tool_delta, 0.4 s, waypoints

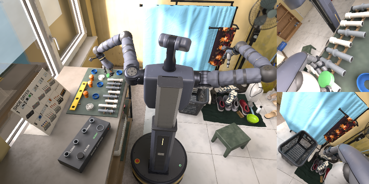R 671 851 1206, 0 100 0, 11 0 99, 96, tips 15 -12 123, 21 106 124, 4 106 125, -13 107 122, -28 104 102. L -274 1014 1269, -1 100 1, -82 -1 57, 33, tips 15 -23 124, 24 -71 125, 6 -72 125, -10 -43 56, -22 -41 51. Base. Camera 1113, -1 70 72, 100 1 0

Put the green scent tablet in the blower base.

R500500500 L623415477500501494485t501481495i499510498m500510497r499500501l500500500 B500500500
